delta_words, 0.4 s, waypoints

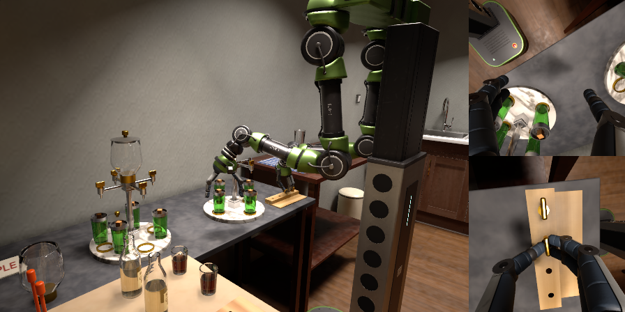R 283 562 1596, 19 98 6, 70 -9 -71, 3, tips 0 -10 145, 12 10 146, -12 11 146. L -30 434 1177, 0 100 -1, -98 0 -19, 118, tips 0 68 145, 12 -67 146, -12 -67 146. Base. Camera 608, 0 23 97, 100 -2 0

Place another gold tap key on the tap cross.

R left 6 up 49 near 2 close 3t500510496i500492497m500491497 L right 0t500500501i500500500m500500500 B500500500
